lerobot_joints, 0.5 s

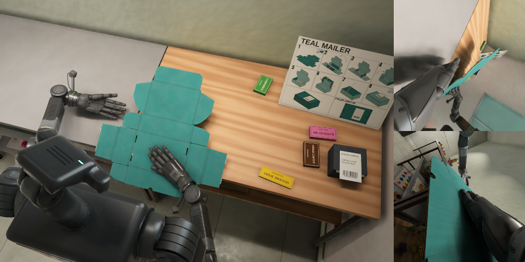R joints -11 18 -22 105 78 -28 -101, 370 -39 736, 64 31 -70, 16 84 52, 28, tips 54 105 74, 26 143 97, 4 152 103, -18 144 98, -40 123 85. L joints 39 27 -3 40 103 -103 50, 499 249 893, -24 -87 42, -41 48 77, 14, tips 56 -104 74, 25 -135 106, 4 -131 119, -13 -114 119, -40 -123 85. Torso joints 296. Base. Camera -88 -335 1969, 45 16 -88, 28 -96 -4
{"right_j1.pos": -11.0, "right_j2.pos": 18.1, "right_j3.pos": -21.7, "right_j4.pos": 105.1, "right_j5.pos": 78.4, "right_j6.pos": -27.6, "right_j7.pos": -101.3, "right_grip.pos": 29, "right_thumb_x.pos": 54.0, "right_thumb_y.pos": 105.0, "right_thumb_z.pos": 73.7, "right_index_x.pos": 26.3, "right_index_y.pos": 143.4, "right_index_z.pos": 96.9, "right_middle_x.pos": 3.8, "right_middle_y.pos": 152.3, "right_middle_z.pos": 102.8, "right_ring_x.pos": -17.6, "right_ring_y.pos": 144.5, "right_ring_z.pos": 97.8, "right_little_x.pos": -39.5, "right_little_y.pos": 123.3, "right_little_z.pos": 84.8, "left_j1.pos": 39.0, "left_j2.pos": 26.7, "left_j3.pos": -3.1, "left_j4.pos": 40.3, "left_j5.pos": 103.4, "left_j6.pos": -103.3, "left_j7.pos": 49.6, "left_grip.pos": 15, "left_thumb_x.pos": 55.8, "left_thumb_y.pos": -103.8, "left_thumb_z.pos": 74.5, "left_index_x.pos": 24.8, "left_index_y.pos": -135.3, "left_index_z.pos": 106.1, "left_middle_x.pos": 4.4, "left_middle_y.pos": -130.5, "left_middle_z.pos": 119.5, "left_ring_x.pos": -13.3, "left_ring_y.pos": -114.0, "left_ring_z.pos": 118.9, "left_little_x.pos": -40.4, "left_little_y.pos": -122.6, "left_little_z.pos": 84.9, "t1.pos": 296.2, "forward.pos": 0.0, "left.pos": 0.0, "turn_left.pos": 0.0}

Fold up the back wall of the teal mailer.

{"right_j1.pos": -10.8, "right_j2.pos": 17.6, "right_j3.pos": -21.9, "right_j4.pos": 104.5, "right_j5.pos": 74.1, "right_j6.pos": -27.0, "right_j7.pos": -99.1, "right_grip.pos": 31, "right_thumb_x.pos": 58.5, "right_thumb_y.pos": 100.0, "right_thumb_z.pos": 78.7, "right_index_x.pos": 27.1, "right_index_y.pos": 138.7, "right_index_z.pos": 102.1, "right_middle_x.pos": 4.8, "right_middle_y.pos": 151.2, "right_middle_z.pos": 103.9, "right_ring_x.pos": -17.5, "right_ring_y.pos": 144.6, "right_ring_z.pos": 97.7, "right_little_x.pos": -39.5, "right_little_y.pos": 123.3, "right_little_z.pos": 84.8, "left_j1.pos": 37.0, "left_j2.pos": 23.3, "left_j3.pos": -2.4, "left_j4.pos": 43.2, "left_j5.pos": 104.4, "left_j6.pos": -101.4, "left_j7.pos": 50.5, "left_grip.pos": 15, "left_thumb_x.pos": 56.4, "left_thumb_y.pos": -103.6, "left_thumb_z.pos": 74.3, "left_index_x.pos": 24.8, "left_index_y.pos": -135.5, "left_index_z.pos": 105.8, "left_middle_x.pos": 4.3, "left_middle_y.pos": -130.3, "left_middle_z.pos": 119.6, "left_ring_x.pos": -13.2, "left_ring_y.pos": -113.8, "left_ring_z.pos": 119.0, "left_little_x.pos": -40.5, "left_little_y.pos": -122.6, "left_little_z.pos": 84.8, "t1.pos": 295.9, "forward.pos": 0.0, "left.pos": -0.1, "turn_left.pos": 0.0}
